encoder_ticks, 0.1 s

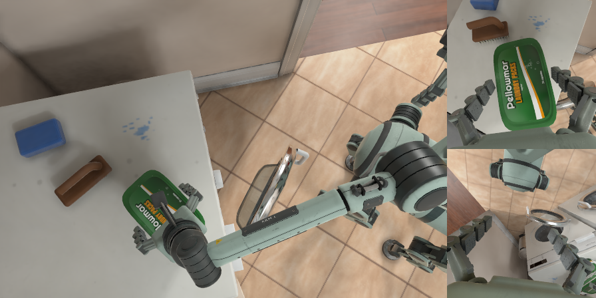R joints 137 16 -85 100 -42 98 -91, 331 40 1066, 0 0 -100, 0 100 0, 116. L joints 134 14 127 63 63 68 -78, 661 558 969, 55 -12 -83, -21 -98 0, 116. Torso joints 241. Camera 510 546 1730, 14 -22 -97, -84 -54 0
3604,2234,1076,3183,1567,3161,1011,116,3573,2211,3491,2766,2763,2821,1164,116,241

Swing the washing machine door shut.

3600,2231,1076,3189,1559,3151,1011,116,3580,2210,3486,2769,2760,2827,1164,116,241
